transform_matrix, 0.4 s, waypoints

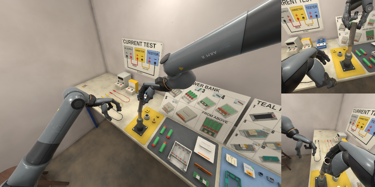R 494 16 253, -21 43 -88, 89 46 1, 16, tips 17 28 124, 25 62 125, 6 59 125, -13 41 61. L 484 176 149, -20 -42 -89, -91 41 2, 60, tips 17 -8 124, 27 -85 125, 6 -85 125, -13 -40 66. Base. Head 3 38. Camera 136 5 574, 79 4 -61, 5 -100 0
right matrix: -0.408 0.889 -0.206 0.494 0.779 0.457 0.430 0.016 0.476 0.015 -0.879 0.253; gripper: 0.016; thumb: 0.017 0.028 0.124; index: 0.025 0.062 0.125; middle: 0.006 0.059 0.125; ring: -0.013 0.041 0.061
left matrix: -0.352 -0.914 -0.203 0.484 -0.813 0.406 -0.418 0.176 0.464 0.018 -0.885 0.149; gripper: 0.060; thumb: 0.017 -0.008 0.124; index: 0.027 -0.085 0.125; middle: 0.006 -0.085 0.125; ring: -0.013 -0.040 0.066
base: 0.000 0.000 0.000
head: 0.055 0.662

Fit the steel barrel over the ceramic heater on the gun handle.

right matrix: -0.417 0.889 -0.189 0.490 0.798 0.457 0.392 0.021 0.435 0.012 -0.900 0.251; gripper: 0.000; thumb: 0.018 0.033 0.123; index: 0.025 0.060 0.124; middle: 0.006 0.056 0.124
left matrix: -0.343 -0.919 -0.193 0.484 -0.818 0.393 -0.420 0.176 0.462 0.014 -0.887 0.150; gripper: 0.059; ring: -0.013 -0.040 0.067
base: 0.000 0.000 -0.001
head: 0.068 0.660
